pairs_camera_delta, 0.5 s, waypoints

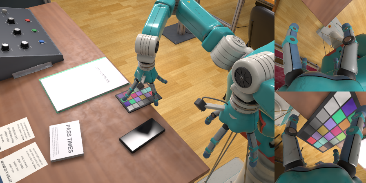R 33 2 1008, 0 73 68, -52 -58 63, 126, tips 0 -73 123, 94 0 110, 0 72 123, -94 0 110. L 225 120 635, 0 73 68, -53 -58 62, 126, tips 0 73 123, 73 0 123, 0 -73 123, -73 0 123. Camera 703, 1 -73 -68

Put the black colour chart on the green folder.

R: position x=+0 y=+6 z=+5 thumb thumb_x=+0 thumb_y=+1 thumb_z=+1 index index_x=+3 index_y=+0 index_z=-3 middle middle_x=+0 middle_y=+0 middle_z=+0 ring ring_x=-3 ring_y=+0 ring_z=-3 | L: position x=+0 y=+0 z=+0
